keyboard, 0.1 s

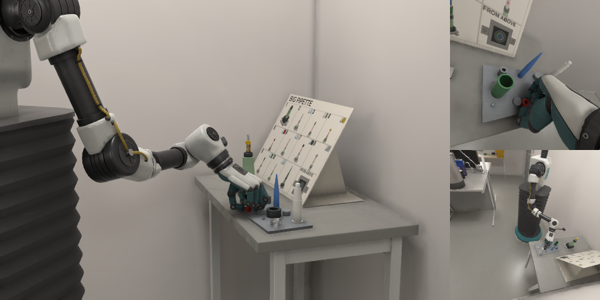R 57 462 1472, 5 100 4, 96 -4 -27, 11, tips 17 28 106, 17 66 107, 6 44 74, -10 40 66, -21 39 59. Base. Camera 468, 0 20 98, 100 1 0

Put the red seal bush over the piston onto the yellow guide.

> x2 thumb 0 2 0 index 0 -3 0
